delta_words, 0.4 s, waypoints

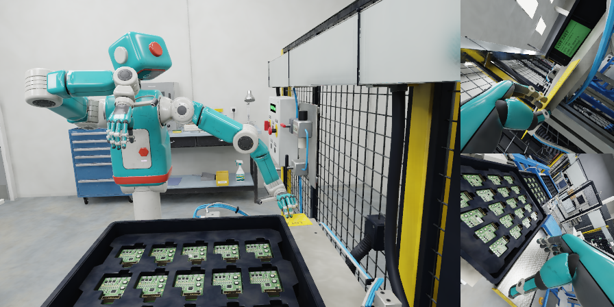R -251 120 738, 0 100 0, 2 0 -100, 63, tips 10 -8 81, 14 69 82, 3 70 83, -8 70 80, -19 69 68. L 162 383 882, 17 69 -70, -7 72 69, 6, tips 11 -22 82, 17 -38 83, 4 -38 82, -6 -26 41, -14 -26 37. Camera 389, -1 21 98, 100 3 0

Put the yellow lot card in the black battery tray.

R right 0 L left 1 up 11 tipaway 0 close 6t500488496i497510496m500506497r500500497l500500498
